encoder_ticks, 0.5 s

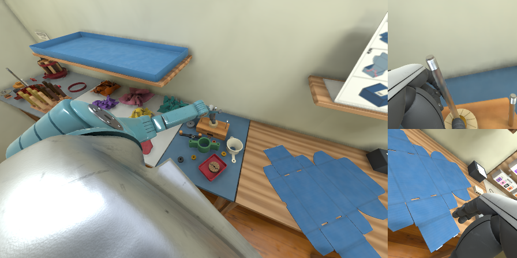R joints -13 42 9 116 36 -63 12, 385 -398 155, 0 0 -100, 100 0 0, 96, tips 15 -12 123, 21 106 124, 4 106 125. L joints 24 38 -25 78 17 -48 74, 568 385 118, 30 -30 -91, -72 -69 -2, 20, tips 17 -22 107, 17 -71 108, 6 -44 69. Torso joints 446. Base. Head 47 50. Camera 82 56 698, 44 47 -77, 73 -68 0
1900,2528,2148,3364,2459,1332,2187,96,15,-12,123,21,106,124,4,106,125,2319,2477,1764,2932,2244,1506,2893,20,17,-22,107,17,-71,108,6,-44,69,446,0,0,2048,2582,2617

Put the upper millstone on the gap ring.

1900,2528,2148,3364,2459,1332,2187,96,15,-12,123,21,106,124,4,106,125,2321,2477,1764,2934,2246,1503,2891,23,17,-20,111,17,-76,114,6,-44,80,446,0,0,2048,2580,2617
